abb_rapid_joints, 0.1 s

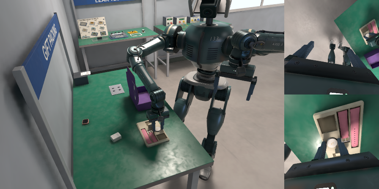R joints 87 19 -114 80 -89 66 11, 495 -84 28, 0 -1 -100, 78 -63 0, 37. L joints 116 48 -98 98 108 -98 50, 456 229 318, 0 0 -100, 0 -100 0, 110. Torso joints 409. Base. Camera 1157 286 718, -70 -49 -53, -54 84 -6
T_ROB_R: MoveAbsJ [87.1,19.0,-113.5,80.2,-88.7,66.0,10.5], vmax, fine, tool0;
T_ROB_R: g_MoveTo 36.5;
T_ROB_L: MoveAbsJ [115.5,47.8,-98.2,98.1,108.4,-98.3,50.4], vmax, fine, tool0;
T_ROB_L: g_MoveTo 110.0;
Set_torso [408.5];
Set_base [0.0,0.0,0.0];

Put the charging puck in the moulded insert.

T_ROB_R: MoveAbsJ [87.0,19.0,-113.6,80.2,-88.8,65.9,10.5], vmax, fine, tool0;
T_ROB_R: g_MoveTo 42.2;
Set_base [0.1,0.0,0.0];
